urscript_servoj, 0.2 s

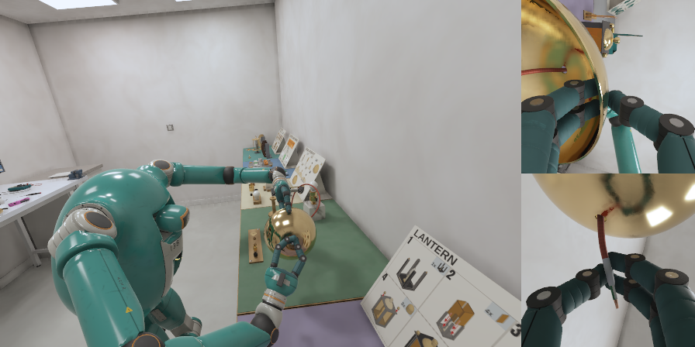R joints 55 60 -75 89 -119 -64 123, 539 -150 238, 47 68 56, -88 34 33, 0, tips 0 -4 144, 12 5 146, -12 3 145. L joints 73 44 -49 83 -46 46 -63, 543 -49 286, 3 -97 -22, 1 -22 98, 0, tips 0 7 143, 12 -10 146, -12 -11 147. Torso joints 473. Base. Camera 453 -738 643, 1 95 -30, 99 -5 -10
servoj([0.9681, 1.0469, -1.3095, 1.5577, -2.0826, -1.1208, 2.1443]) # right
rq_move(255) # right
set_thumb([0.000, -0.004, 0.144]) # right
set_index([0.012, 0.005, 0.146]) # right
set_middle([-0.012, 0.003, 0.145]) # right
servoj([1.2740, 0.7675, -0.8517, 1.4452, -0.8056, 0.8040, -1.0915]) # left
rq_move(255) # left
set_thumb([0.000, 0.007, 0.143]) # left
set_index([0.012, -0.010, 0.146]) # left
set_middle([-0.012, -0.011, 0.147]) # left
set_torso([0.473])
set_base([0.000, 0.000, 0.0000])

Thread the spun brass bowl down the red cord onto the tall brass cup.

servoj([0.9209, 1.0812, -1.2666, 1.6890, -1.9294, -1.0295, 2.0958]) # right
set_thumb([0.000, -0.001, 0.143]) # right
set_index([0.012, 0.002, 0.145]) # right
set_middle([-0.012, -0.001, 0.144]) # right
servoj([1.2582, 0.7776, -0.8390, 1.4635, -0.7982, 0.7910, -1.0938]) # left
set_thumb([0.000, 0.000, 0.140]) # left
set_index([0.012, -0.003, 0.144]) # left
set_middle([-0.012, -0.004, 0.144]) # left
